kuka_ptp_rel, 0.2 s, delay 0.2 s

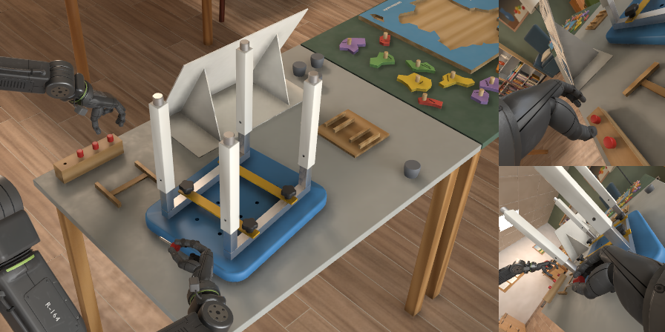R joints -16 38 6 81 143 -58 -23, 411 -307 99, 13 99 0, 99 -13 0, 7, tips 12 28 104, 20 45 105, 6 50 105, -9 36 47, -18 35 43. L joints 74 22 -97 62 61 -39 33, 665 81 91, 1 1 -100, -93 38 -1, 46, tips 12 -10 104, 20 -69 105, 5 -68 105, -8 -34 56, -18 -33 50. Torso joints 704. Base. Camera -378 -938 1203, 65 38 -66, 51 -86 1

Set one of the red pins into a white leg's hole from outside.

R: GRIP(0.0)
R: SET_thumb({thumb_x 1.1, thumb_y 1.1, thumb_z 0.1})
L: PTP_REL {A1 -1.21, A2 -0.30, A3 0.23, A4 -1.23, A5 0.33, A6 1.34, A7 -0.74}
L: GRIP(34.9)
L: SET_index({index_x 0.0, index_y 1.0, index_z 0.0})
L: SET_middle({middle_x 0.0, middle_y 1.0, middle_z 0.0})
